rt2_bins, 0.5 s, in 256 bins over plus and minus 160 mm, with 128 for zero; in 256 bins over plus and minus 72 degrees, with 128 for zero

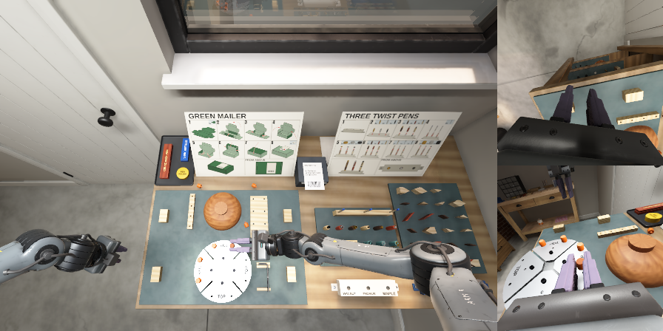R 247 51 961, 0 94 -34, 100 0 -1, 16. L 219 431 991, 0 0 -100, 92 -40 0, 27. Base. Head 0 69. Camera 216 0 1812, 36 0 -93, 0 -100 0

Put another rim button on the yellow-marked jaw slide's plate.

0 128 128 120 128 127 129 255 128 128 128 128 128 128 183 128 128 128 128 128
